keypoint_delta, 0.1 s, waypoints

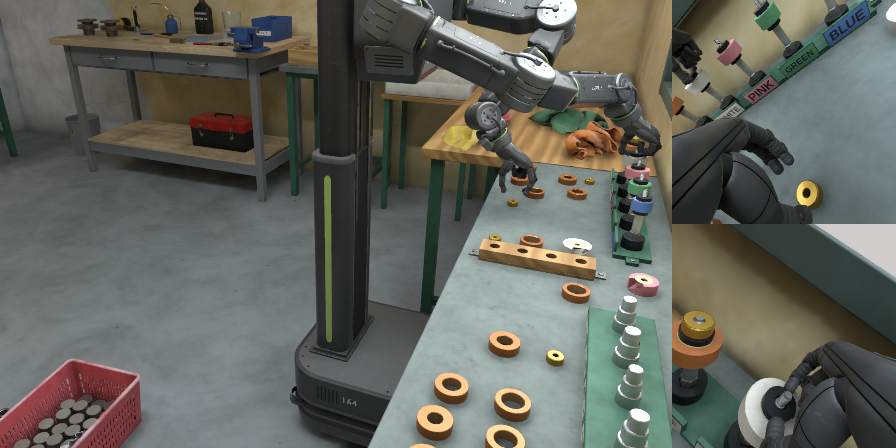R 741 447 1309, 6 98 20, 97 -1 -23, 15, tips 14 20 91, 14 58 92, 5 37 56, -9 35 50, -18 34 46. L 440 518 1277, -1 100 0, -99 -1 15, 38, tips 13 -14 104, 20 -65 105, 5 -65 105, -8 -34 55, -18 -33 50. Base. Camera 563, 0 43 90, 100 0 0

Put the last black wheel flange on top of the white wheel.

R502494500493500500502501498t500496500i500503499m500500500r500500499l501501499 L502528501496499501505499499t500500500i500501500m500500500r500500501l500501500 B500500500
